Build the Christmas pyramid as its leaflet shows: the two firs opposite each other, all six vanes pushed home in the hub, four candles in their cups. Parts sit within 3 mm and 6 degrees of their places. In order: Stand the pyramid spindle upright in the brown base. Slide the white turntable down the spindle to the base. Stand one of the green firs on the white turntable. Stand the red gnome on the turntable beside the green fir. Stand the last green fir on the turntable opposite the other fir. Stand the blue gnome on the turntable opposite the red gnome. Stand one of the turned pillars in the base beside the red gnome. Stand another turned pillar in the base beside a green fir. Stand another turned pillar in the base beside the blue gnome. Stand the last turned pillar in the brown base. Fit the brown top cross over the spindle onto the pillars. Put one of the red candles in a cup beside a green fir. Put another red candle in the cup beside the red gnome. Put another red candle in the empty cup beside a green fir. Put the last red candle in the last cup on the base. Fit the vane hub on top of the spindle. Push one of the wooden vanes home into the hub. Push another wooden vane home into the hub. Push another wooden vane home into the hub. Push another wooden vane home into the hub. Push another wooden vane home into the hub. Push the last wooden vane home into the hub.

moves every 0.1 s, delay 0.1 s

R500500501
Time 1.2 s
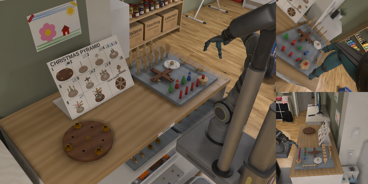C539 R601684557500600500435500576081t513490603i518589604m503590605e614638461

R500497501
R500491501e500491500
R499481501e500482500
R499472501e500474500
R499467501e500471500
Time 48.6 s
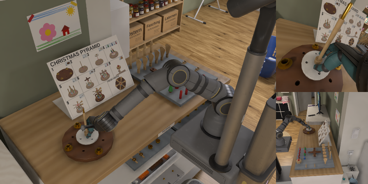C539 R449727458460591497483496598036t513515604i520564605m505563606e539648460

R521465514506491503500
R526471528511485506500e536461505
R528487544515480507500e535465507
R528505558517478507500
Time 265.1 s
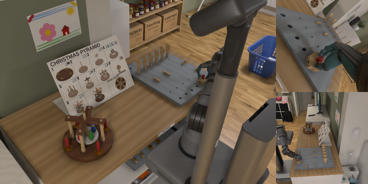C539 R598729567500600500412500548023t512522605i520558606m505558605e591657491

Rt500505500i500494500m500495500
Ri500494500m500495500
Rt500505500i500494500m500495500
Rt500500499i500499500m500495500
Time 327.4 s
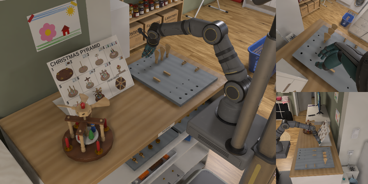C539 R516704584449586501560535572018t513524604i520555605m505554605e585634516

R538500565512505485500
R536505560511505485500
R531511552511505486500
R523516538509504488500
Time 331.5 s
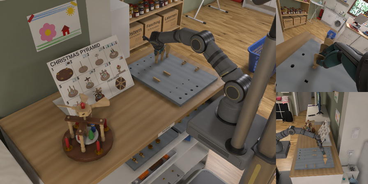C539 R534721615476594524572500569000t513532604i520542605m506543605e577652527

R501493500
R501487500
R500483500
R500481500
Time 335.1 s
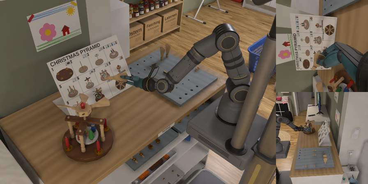C539 R485689507404475515489578561000t513532604i520541605m505543605e587625486

R480489425490511513500
R485493424491512511500
R491497422491513508500
R497503422491514504500
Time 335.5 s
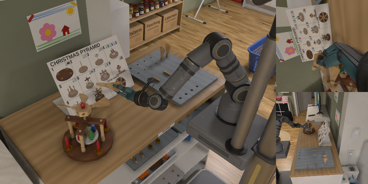C539 R479685484411464529484582555000t513532604i520541605m505543605e578630479

R503508422491515500500
R509514424491516496500
R512518427491518491500
R507520439491519486500
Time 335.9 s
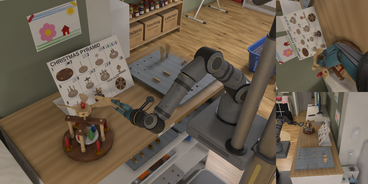C539 R479688460417467546492587549000t513532604i520541605m505543605e570639469

R500520453491519483500
R490515475493515486500
R484509492496509491500
R486503501498504495500
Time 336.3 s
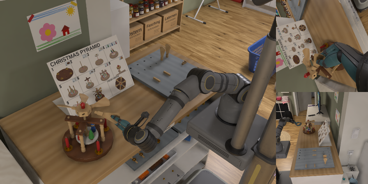C539 R479694446424484563515590540000t513532604i520541605m505543605e563654457

hold
hold
hold
hold
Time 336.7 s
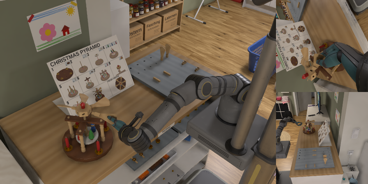C539 R476695446425487565519590539000t513532604i520541605m505543605e561660455

R500499502
hold
R500499502499500501500
R500498501498500501500
R500498502
R500497502497500500500
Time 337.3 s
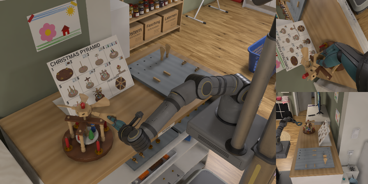C539 R476695446425487565518591538000t513532604i520541605m505543605e561660455

R500498502497500500500
R500497502497500500500
R499498503497500500500
R499498503
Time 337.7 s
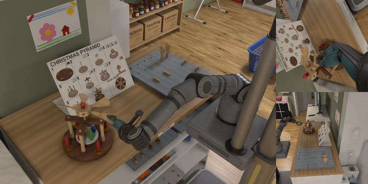C539 R476694447425489565518592536000t513532604i520541605m505543605e561659456

R498498503497500500500
R498498503
hold
hold
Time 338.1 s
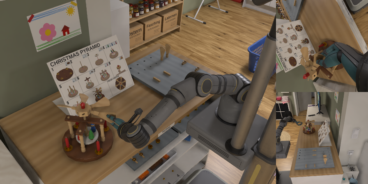C539 R475694447425491566518593533000t513532604i520541605m505543605e561658457

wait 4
R500499502
hold
hold
R498499503499499501500
R496499503
R494499504
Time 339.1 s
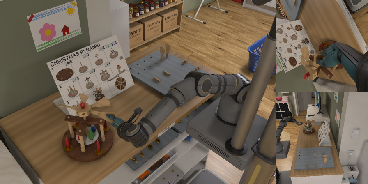C539 R475694447425491566518593533000t513532604i520541605m505543605e561658457

R493499504
hold
R497500503t503515494i498494497
R499500502
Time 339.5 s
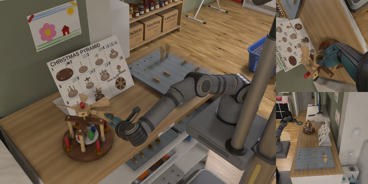C539 R473694448425491565517593532000t513532604i520541605m505543605e560659457

hold
hold
hold
R500500502
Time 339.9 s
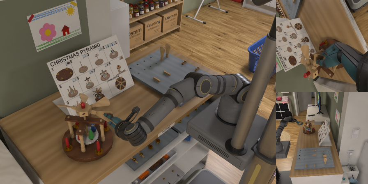C539 R473694448425491565517593533000t513532604i520541605m505543605e560659457

R500500503499499501500
R499500503499498502500
R498500504499498502500
R496500505499498502500
R494500505
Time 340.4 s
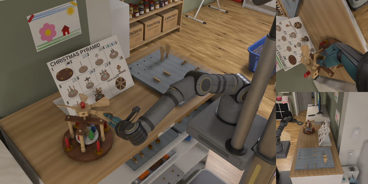C539 R472694449424490564515593532000t513532604i520541605m505543605e560658458

R495499506499496501500
R498499508500494500500
R501499511500489500500
R504499515500486500500e512466520
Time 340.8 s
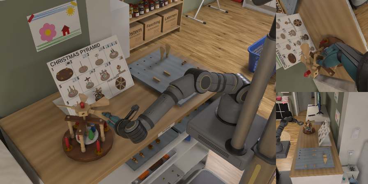C539 R471694450421490561513594532000t513532604i520541605m505543605e560656460

R505499517499483500500
R505499520500481500500
R504500521500480499500
R503500521500479499500
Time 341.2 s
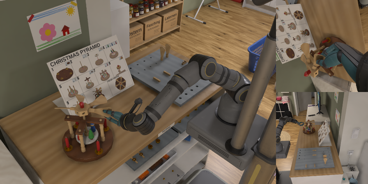C539 R471694455412489545506594534000t513532604i520541605m505543605e565645467

R502500521500478499500
R501500521500478500500
R500500521500478500500
R498500521499479500500
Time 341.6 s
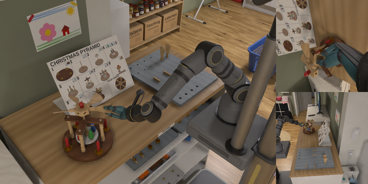C539 R471694460403489524498594535000t513532604i520541605m505543605e571636475

R497499521500479499500
R496499521500479499500
R495499520500478499500
R494500520500478500500
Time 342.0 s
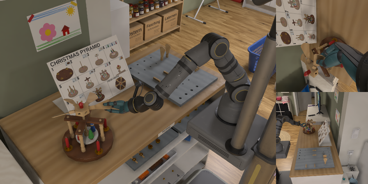C539 R470694466401490502491594534000t513532604i520541605m505543605e576631481

R494500519500479500500
R493501518500480500500
R494501516500482499500
R494501514500485499500
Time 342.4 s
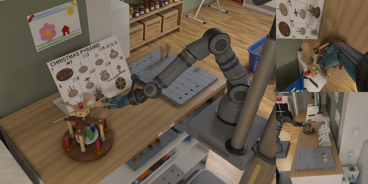C539 R468694470403489480483594531000t513532604i520541605m505543605e579629487

R495500511500488499500
R496499509500491500500
R498499506500494500500
hold
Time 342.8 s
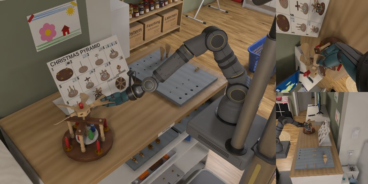C539 R466694473406490467481594528000t513532604i520541605m505543605e579630494

hold
hold
R500499501t504516493i498496498
hold
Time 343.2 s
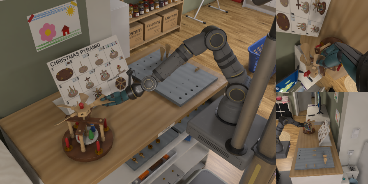C539 R466694473407490465480594528000t513532604i520541605m505543605e578631497

Rt503512496i499497499m500496498
Rt501504499i500499500m500498500
R500500502t500499500i501500500m500501500
R500502502t500499500i500501500m500501500
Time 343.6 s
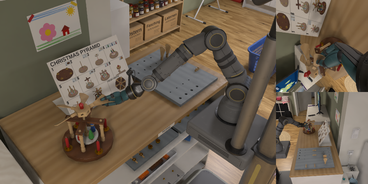C539 R466694473407490465480594528000t513531604i520542605m505544605e578631497

R500503502t500498500i500501500m500502499
R500503502t500498500i500503501m500503500
R501503503t500495500i501508501m500507500
R509503509t500488500i500518500m500512501
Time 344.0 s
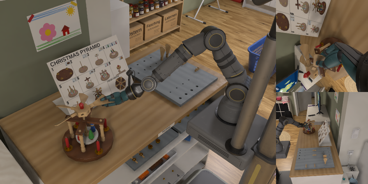C539 R466695473407490465480594528003t512528604i520542605m505546605e578631497

R519503517i500517500m500512500
R531503528502500498500t500494500
R538503539504501495500t500499500i500506499
R540503550507502491500
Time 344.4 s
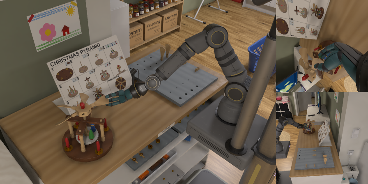C539 R472696479406492466481594529028t512518604i520559606m505558605e581630500

R538504560509503487500t500501500
R534504568511503484500
R530504572512504483500t500504500i500497500m500498500
R527504574512504483500t500503500i500499500m500499500
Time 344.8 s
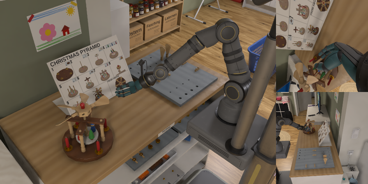C539 R483698497405507468494592538027t512519604i520559605m505559605e591625502

R525504575512504483500t501508498i500496499m500497499
R524504575512503482500t500503500i500497500m500497500
R524504575512503482500t500504499m500498499e502500504
R524504575513504481500t500498501i500500501m500500501e499502507
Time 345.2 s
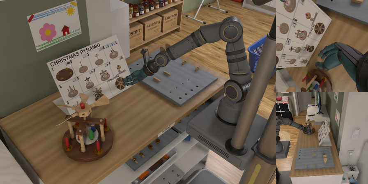C539 R491700519408528474512586549018t513525604i520555605m505556605e596623501

R524505574513504481500t500501500i500499500m500499500
R525505574513504481500t501507499i499496499m500496500
R526506573513504480500t500501500i500498499m500499500
R528506572513504480500t500498500i500501500
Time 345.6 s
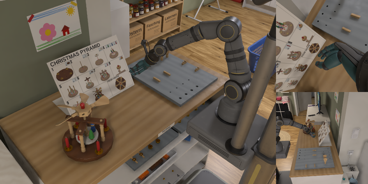C539 R498703542415549482530575560013t513528604i520553605m505554605e595624504

R530507571513504479500t499496501
R533506570512504479500
R535504568512504479500
R537502567511504479500
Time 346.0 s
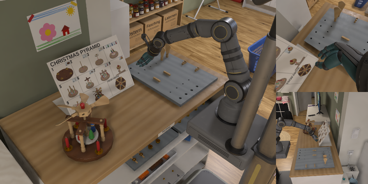C539 R508705564427568493547558567018t513524604i520555605m505555605e592627509

R538500566511503480500
R539498566510503481500
R539496566510503483500
R539495566509503484500
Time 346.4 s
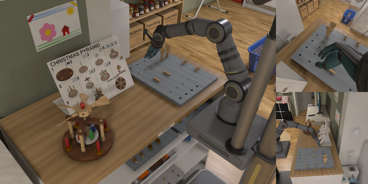C539 R520706585443582503559538571018t513524604i520555605m505555605e589631514

R539494566509503485500e495520525
R539495566509503485500
R539498565509503485500
R536502560509503485500
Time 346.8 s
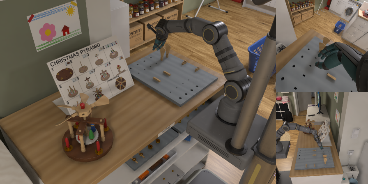C539 R532704606458590512567522571018t513524604i520555605m505555605e587637521

R532508553509503485500
R523513539508503487500
R515516526506502490500
R507513513504501494500
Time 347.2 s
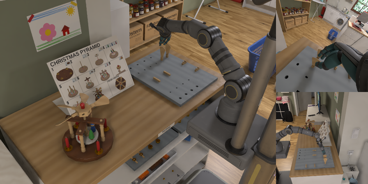C539 R542707622472594521571505570018t513524604i520555605m505555605e584646528

hold
R501503502
hold
hold
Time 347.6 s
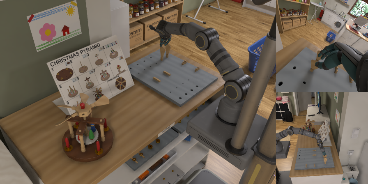C539 R544710624476594524571500570018t513524604i520555605m505555605e582650530

hold
hold
hold
R501500500
R501500499
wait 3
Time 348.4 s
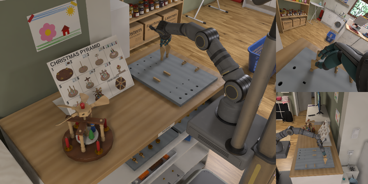C539 R544710624476594524571500570018t513524604i520555605m505555605e582649530

hold
R500512500
R500523500
R500532500
R500531500
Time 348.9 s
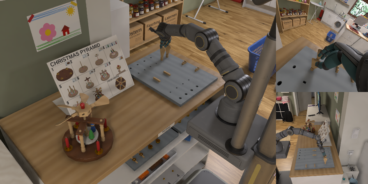C539 R544714624476594524571500570018t513524604i520555605m505555605e582650530

R500522500
R500513500
hold
Rt500503500i500498500m500498500
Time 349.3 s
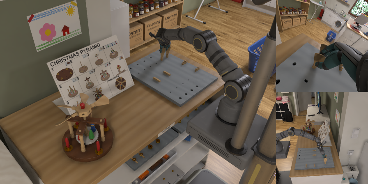C539 R544721624476594524571500570018t513524604i520555605m505555605e580653531

Rt500506500i500495500m500496500
Rm500496500
Rt500505500i500495500m500495500
Rt500505500i500495500m500495500
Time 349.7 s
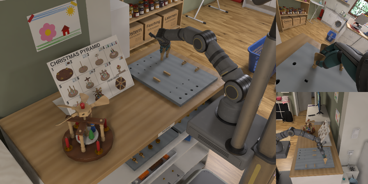C539 R544721624476594524571500570009t513529605i520551605m505551605e580653531

Rt500505500i500495500
Rt500505500i500495500m500495500
Rt500505500i500494500m500495500
Rt500500499i500499500m500497500
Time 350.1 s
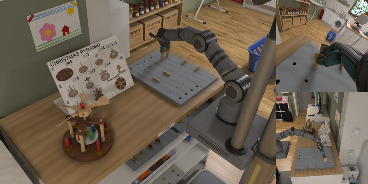C539 R544721624476594524571500570000t513533605i520546606m505546605e580653531

Rt501507497i499497498m500499498
Rt501513495i498495497m500497497
Rt502517493i498493496m499495496
hold
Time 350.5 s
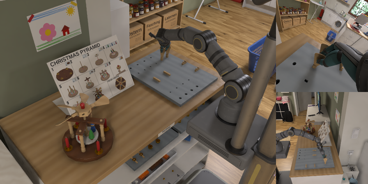C539 R544721624476594524571500570000t513535604i520545606m506546605e580653531

Rt502514494
R501498500t502513495m500493497
R501493500
R500487500
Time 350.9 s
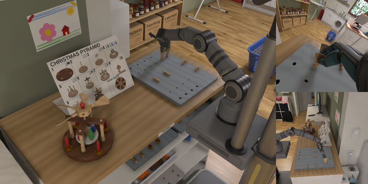C539 R544721624476594524571500570000t513535604i520545605m505546605e580653531

R500482500
R500482500
R501486500
hold
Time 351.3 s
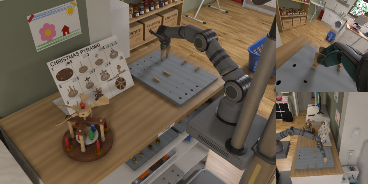C539 R544716624476594524571500570000t513535604i520545605m506546605e581651530

hold
hold
hold
R498492495499498505500
R495486488498495511500
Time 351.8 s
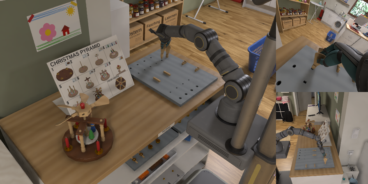C539 R544714624476594524571500570000t513535604i520545605m506546605e581651530

R488483472497491519500
R482486456496488525500e532455476
R476492443496488528500e532455472
R472497435495488528500
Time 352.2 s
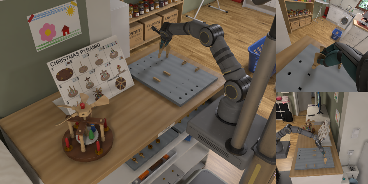C539 R540711617460590519565513575000t513535604i520545605m506546605e587642526

R469500432495490528500
R468502431495491527500
R468503431495492527500
R467503431494493526500
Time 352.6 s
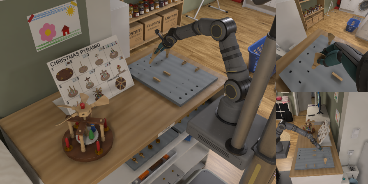C539 R530709597434574510549533581000t513535604i520545605m506546605e594630517

R467502431494495526500
R466500432494496525500
R465498432493497525500
R465495432493498525500
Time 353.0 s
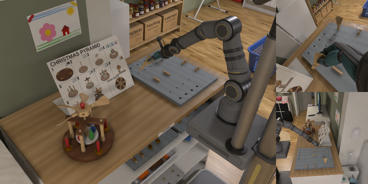C539 R519709576415553502533549581000t513535604i520545605m506546605e595626508

R465492433493500525500
R466489434493502525500
R466486434493503525500
R467484435492504524500
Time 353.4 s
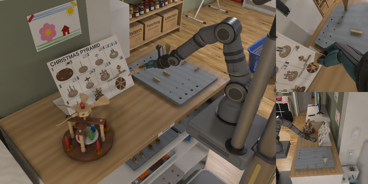C539 R508707554404529498517561577000t513535604i520545605m506546605e593624499

R467482435492505523500
R467481435491506523500
R467480434491507522500e488503478
R468480433491507522500
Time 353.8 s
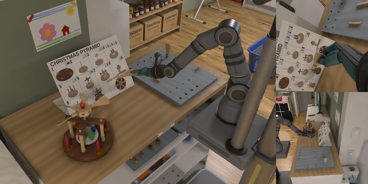C539 R497700534400504501504570571000t513535604i520545605m506546605e590623493

R470479432491508521500
R471478432491509520500
R474479430490510519500
R476480429490510518500
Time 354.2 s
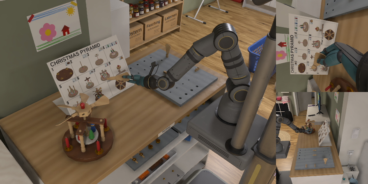C539 R487693514402482510492576565000t513535604i520545605m506546605e586625486

R480483427490511516500
R483486426491512513500
R489490424491513510500
R494495423491513507500
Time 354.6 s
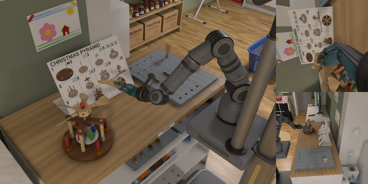C539 R480687492409466524485580558000t513535604i520545605m506546605e579629479

R501501422491514503500
R505506422491514499500
R509512423492516494500
R510517427492517490500
